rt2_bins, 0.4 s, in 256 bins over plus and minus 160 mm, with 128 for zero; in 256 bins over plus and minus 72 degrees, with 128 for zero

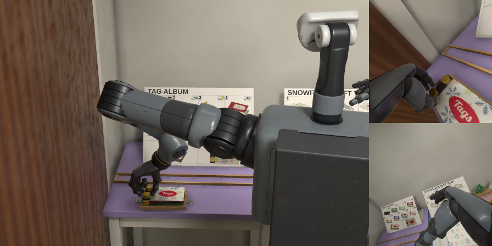R 489 -93 1213, 12 85 -50, 99 -15 -1, 96, tips 17 -13 122, 29 106 123, 6 107 125, -18 107 121. L 388 533 855, 0 0 -100, -5 -100 0, 24, tips 17 -27 123, 25 -68 124, 6 -68 124, -14 -42 56. Base. Camera -1015 40 1787, 88 23 -42, 24 -97 -1

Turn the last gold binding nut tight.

0 128 128 128 128 128 128 0 128 128 128 128 128 128 128 128 128 128 128 128 129 128 129 128 127 212 179 128 129 128 128 127 128 128 127 128 128 129 135 128 128 128
